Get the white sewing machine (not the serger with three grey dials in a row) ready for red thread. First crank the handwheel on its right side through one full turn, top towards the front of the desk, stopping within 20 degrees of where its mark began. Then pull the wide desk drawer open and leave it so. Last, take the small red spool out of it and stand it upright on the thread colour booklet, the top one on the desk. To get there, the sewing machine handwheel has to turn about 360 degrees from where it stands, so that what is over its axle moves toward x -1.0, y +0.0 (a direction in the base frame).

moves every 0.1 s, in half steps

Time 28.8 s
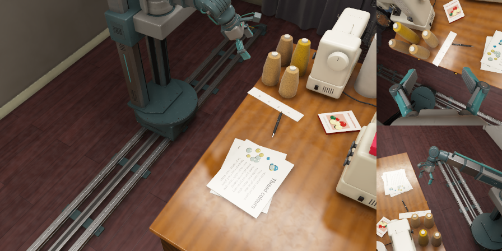C549 R548685511554584507482520404096e507645528

hold
R509504497504500499500
R525510493512500495500
R554520489524498491500
R583528484538496487500
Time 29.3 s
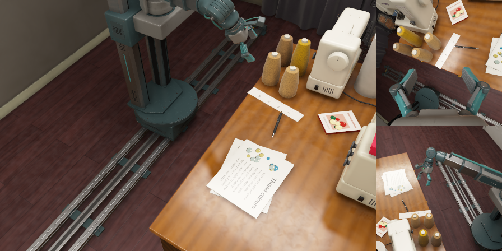C549 R554687510557581515483529406096e510647524

R609538479551494484500
R631546476562494482500
R643550478569492482500
R651550480570490482500
R652548484570488484500
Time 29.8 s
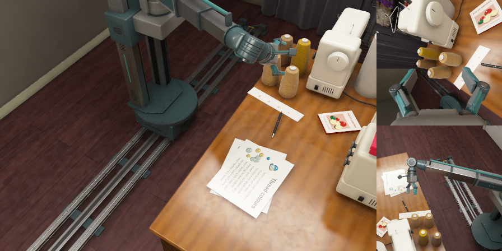C549 R583697505563557552494571430096e532665500

R653548487569486486500
R652548491569486486500
R651548493567484487500
R640544495562484490500
R626538497553484491500
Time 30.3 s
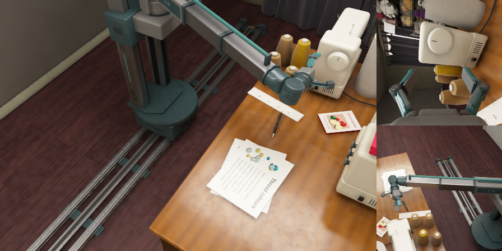C549 R616707503559517579508596473096e565694480

R599528499542486494500
R571520499531490495500
R544512501520494498500
R523506501509496499500
R508502500503498499500
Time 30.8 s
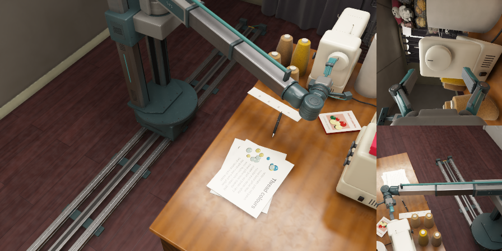C549 R629711503553500585512599492096e583708475

hold
hold
R510500514
R522498530
R533496548
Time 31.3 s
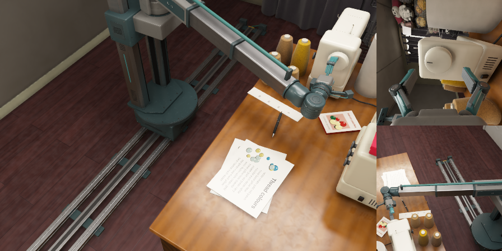C549 R631711506553500585512599492096e584708477

R539496556
R534498552
R529500542
R517500526
hold
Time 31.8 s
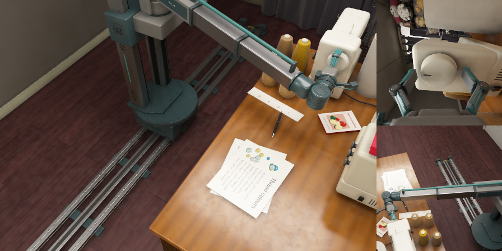C549 R637710516553500585512599492096e590708486

hold
R500500500
hold
R500500500500500500464
hold
hold
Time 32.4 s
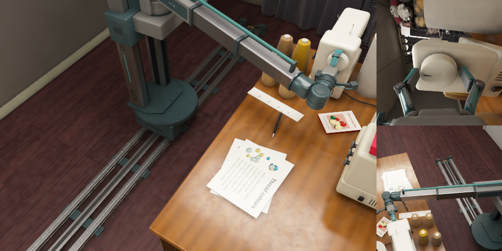C549 R637710516553500585512599492082e591708487

hold
hold
hold
R500500500499500497500
R500500500489500482500
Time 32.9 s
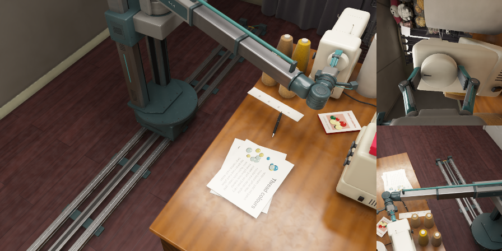C549 R637710516553500585513599492078e591708487

R500500500475500461500
R500500500456500432500
R500500500443500409500
R500500500436500396500
R500500500433500393500
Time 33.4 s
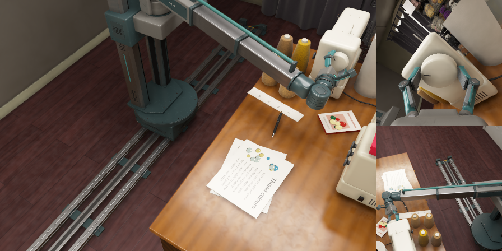C549 R637710516554500584563567460078e590708487

R500500500431500391500
R500500500430500390500
R500500500430500390500
R500500500430500390500
R500500500430500390500
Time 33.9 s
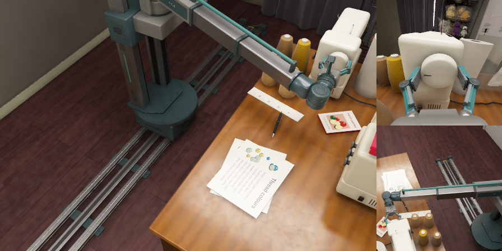C549 R637710516554500584582475448078e590708487

R500500500430500390500
R500500500431500391500
R500500500431500391500
R500500500430500390500
R500500500431500393500
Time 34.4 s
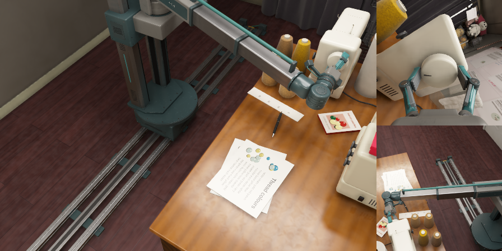C549 R637710516554500584528406482078e590708487

R500500500441500408500
R500500500455500429500
R500500500473500458500
hold
hold
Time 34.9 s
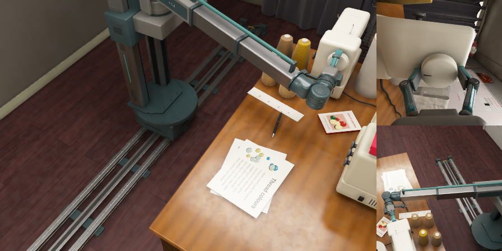C549 R637710516554500584488401507078e590708487

hold
hold
R500500500500500500518
hold
hold
hold
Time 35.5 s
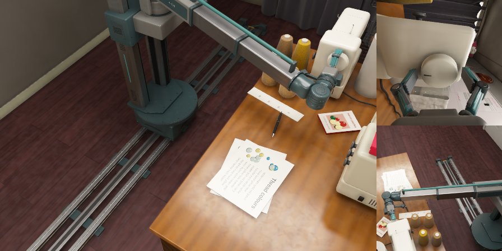C549 R637710516554500584488401507096e590708487

hold
hold
R500500500505500510500
R500500500517500526500
R500500500534500552500
R500500500551500579500
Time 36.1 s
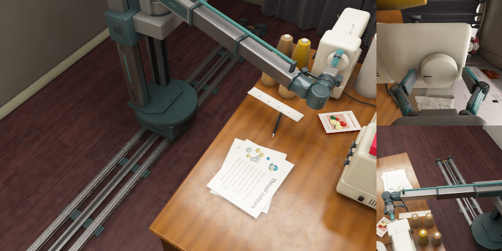C549 R637710516554500584502400499096e590708487

R500500500562500597500
R500500500567500607500
R500500500569500609500
R500500500570500610500
R500500500570500610500
